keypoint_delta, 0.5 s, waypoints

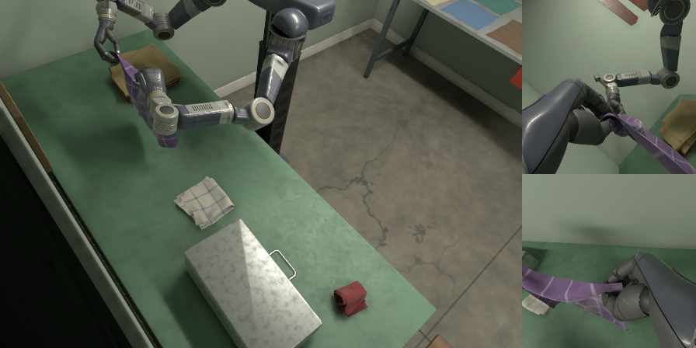R -435 906 1150, 63 62 -47, -71 20 -68, 0, tips 16 47 121, 22 56 125, 4 56 124, -12 53 122, -27 54 109. L -279 844 960, -43 65 63, 10 72 -68, 0, tips 13 -47 122, 20 -55 125, 4 -56 125, -13 -50 122, -27 -53 109. Base. Camera 2041, 8 80 59, 100 -10 0

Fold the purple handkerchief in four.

R512468497451532484447524486t503518490i498487495m500495497r500500500l500501500 L506556478475475508474471503t505480490i500516493m500506497r500500500l500500500 B500500500
